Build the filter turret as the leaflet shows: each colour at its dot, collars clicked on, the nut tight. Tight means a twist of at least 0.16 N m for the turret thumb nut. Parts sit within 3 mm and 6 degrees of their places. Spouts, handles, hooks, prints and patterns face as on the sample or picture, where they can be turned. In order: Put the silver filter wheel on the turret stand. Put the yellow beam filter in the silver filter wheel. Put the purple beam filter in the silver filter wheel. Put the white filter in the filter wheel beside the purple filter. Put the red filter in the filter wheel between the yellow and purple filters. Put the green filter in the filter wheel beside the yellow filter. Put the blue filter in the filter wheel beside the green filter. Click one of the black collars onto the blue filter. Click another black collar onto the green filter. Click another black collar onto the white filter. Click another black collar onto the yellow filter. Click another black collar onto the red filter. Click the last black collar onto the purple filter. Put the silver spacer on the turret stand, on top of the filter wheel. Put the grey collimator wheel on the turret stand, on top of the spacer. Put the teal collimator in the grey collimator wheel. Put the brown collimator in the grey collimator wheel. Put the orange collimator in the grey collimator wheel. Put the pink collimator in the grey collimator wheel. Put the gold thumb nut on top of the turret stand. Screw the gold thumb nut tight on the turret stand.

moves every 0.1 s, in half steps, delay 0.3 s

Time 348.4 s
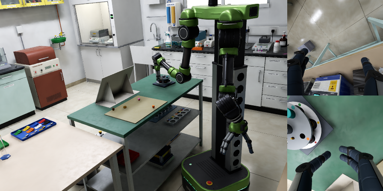C522 R517686815500600501507501400020t500481645i512518646m488518646e570660735 L597681497488593465597519516126t500575645i512426647m488426647e613656590

R403510393498482502500
R403508393498482502500
R403508393500482502500
R402506393500484502500
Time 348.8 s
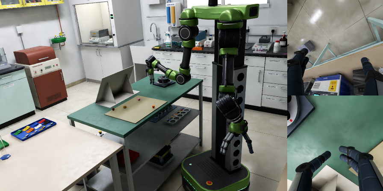C522 R501687797501600501516501401020t500481645i512518647m488518646e568661731 L597681497488593465597519516126t500575645i512426647m488426647e613656590

R402508393500486502500
R403508393498486500500
R403508393498486500500
R403508393498488502500
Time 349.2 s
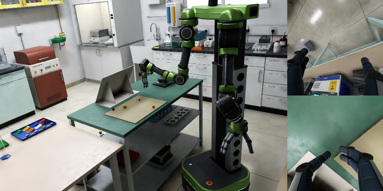C522 R484689779500600501526501403020t500481645i512518646m488518646e564660729 L597681497488593465597519516126t500575645i512426647m488426647e613656590

R403506393498490502500
R403506393498490502500
R402506393
R402506393500494502500
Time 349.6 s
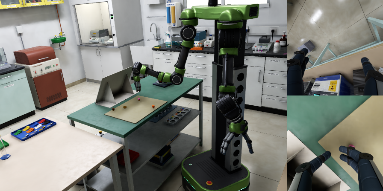C522 R468690761501600500533500406020t500481645i512518647m488518646e555658728 L597681497488593465597519516126t500575645i512426647m488426647e613656590

R403506393500494502500
R403508393
R403508393
R403506393
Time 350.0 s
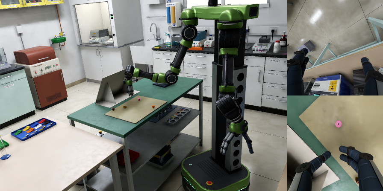C522 R451692743500600500537500407020t500481645i512518646m488518646e542654724 L597681497488593465597519516126t500575645i512426647m488426647e613656590

R405508393
R405510395
R421514410498502500500
R443520435
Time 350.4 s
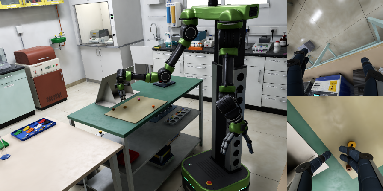C522 R435693725500600500539500408020t500481645i512518646m488518646e527645717 L597681497488593465597519516126t500575645i512426647m488426647e613656590

R468520462
R487514483
R497504495500500502500
hold
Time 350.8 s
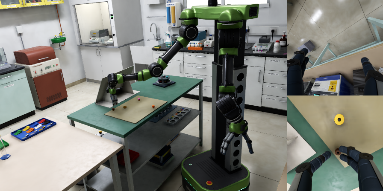C522 R420696709501600500538500408020t500481645i512518646m488518646e512631709 L597681497488593465597519516126t500575645i512426647m488426647e613656590

hold
hold
R501514504
R501530504
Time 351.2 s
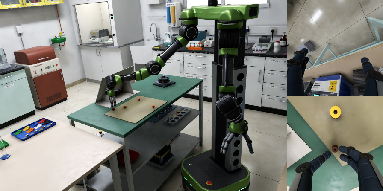C522 R418698707500600500538500408020t500481645i512518646m488518646e509627708 L597681497488593465597519516126t500575645i512426647m488426647e614656590

R501538506
R501534504t500504500i500496500m500497500
R502522502t500505500i500495500m500496500
Ri500495500
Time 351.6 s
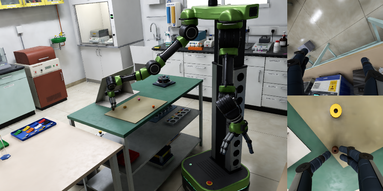C522 R418701707500600500538500408020t500481645i512518646m488518646e508626708 L597681497488593465597519516126t500575645i512426647m488426647e613656590

R502500500t500501500i500499500m500499500
Rt500503499i500498499m500499500
Rt500506497i500495498m500496499
Rt500509496i500493497m500494498
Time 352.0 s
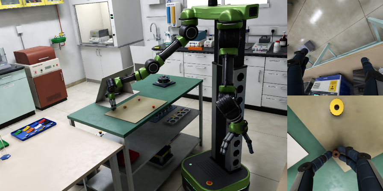C522 R418704707500600500538500408013t500484646i512515647m488515646e506624708 L597681497488593465597519516126t500575645i512426647m488426647e613656590

hold
Rt500506498
Ri500494498m500495498
hold
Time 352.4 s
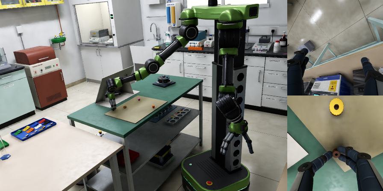C522 R418704707500600500538500408011t500486644i512514646m488515646e506624708 L597681497488593465597519516126t500575645i512426647m488426647e613656590

R506496503
hold
hold
hold
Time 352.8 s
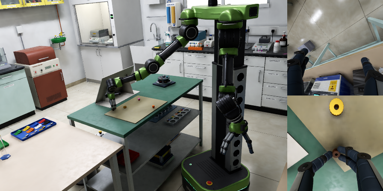C522 R418704707500600500538500408011t500486645i512514646m488514646e506624708 L597681497488593465597519516126t500575645i512426647m488426647e613656590

R504498503
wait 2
R507484507500502500500
R513472517
R535466545500508500500
R557468575500514500500
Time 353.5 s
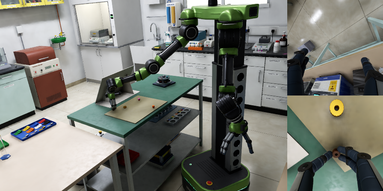C522 R418704708500600500538500408011t500486645i512514646m488514646e507625708 L597681497488593465597519516126t500575645i512426647m488426647e613656590

R578474599500518500500
R586480611500522500500t500507498i500493498m500494498
R589484616500522500500t500508497i500492497
R587484615500524500500t500509497m500493498
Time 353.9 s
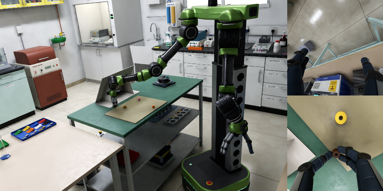C522 R422700713500600500535500406011t500486645i512514646m488514646e514633711 L597681497488593465597519516126t500575645i512426647m488426647e613656590

R587486615500526500500
R587486615500526498500i500492497
R589486616500528498500
R587486615500528498500
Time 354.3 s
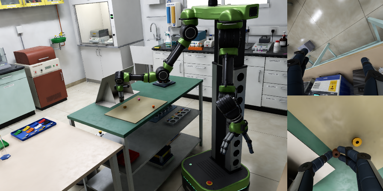C522 R435697730499600500524500403010t500486645i512514646m488514646e527645720 L597681497487593465597519516126t500575645i512426647m488426647e613656590

R587486615502530500500
R587486615502530500500
R587486613500532500500t500507497
R587486613500532498500t500505498i500494498m500495498
